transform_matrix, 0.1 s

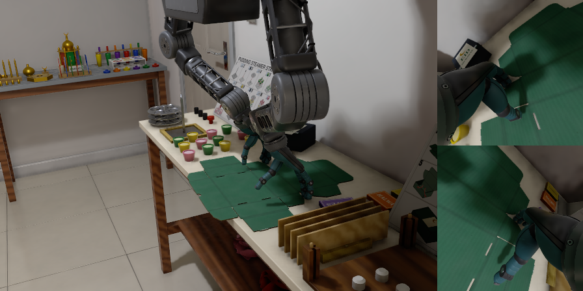R 125 -132 829, -34 -8 -94, 93 -20 -32, 96, tips 15 -25 115, 21 120 116, 4 120 117, -13 120 113. L 177 127 823, -19 3 -98, -98 -8 19, 71, tips 15 -4 124, 21 -90 125, 4 -89 125, -12 -90 122. Base. Camera -488 -1181 1427, 35 87 -35, 92 -40 -5
right matrix: 0.158 0.927 -0.339 0.125 0.977 -0.196 -0.082 -0.132 -0.143 -0.319 -0.937 0.829; gripper: 0.096; thumb: 0.015 -0.025 0.115; index: 0.021 0.120 0.116; middle: 0.004 0.120 0.117; ring: -0.013 0.120 0.113
left matrix: 0.071 -0.979 -0.193 0.177 -0.996 -0.079 0.034 0.127 -0.048 0.190 -0.981 0.823; gripper: 0.071; thumb: 0.015 -0.004 0.124; index: 0.021 -0.090 0.125; middle: 0.004 -0.089 0.125; ring: -0.012 -0.090 0.122
base: 0.000 0.000 0.000

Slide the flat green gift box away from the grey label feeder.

right matrix: 0.125 0.927 -0.354 0.095 0.982 -0.165 -0.086 -0.134 -0.138 -0.337 -0.931 0.827; thumb: 0.015 -0.025 0.116; index: 0.021 0.117 0.117; middle: 0.004 0.117 0.119
left matrix: 0.110 -0.972 -0.207 0.139 -0.993 -0.118 0.026 0.128 -0.050 0.202 -0.978 0.821; gripper: 0.069; index: 0.021 -0.086 0.126; middle: 0.004 -0.090 0.125; ring: -0.013 -0.090 0.122
